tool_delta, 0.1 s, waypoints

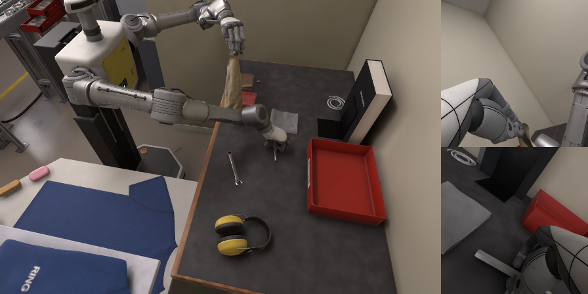R 237 894 707, 1 100 3, 98 0 -19, 8, tips 17 33 122, 18 69 124, 7 47 77, -11 44 70. L 48 532 883, 19 70 -69, -28 71 65, 0, tips 18 -45 135, 18 -56 136, 6 -48 132, -11 -51 132. Base. Camera 1820, -1 78 62, 100 1 0

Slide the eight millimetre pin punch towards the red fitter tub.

R500501499500501500499t500500500i500500500m500500503r500500501 L500501499500500500501t504471487i503518493m500502499r500500500 B500500500
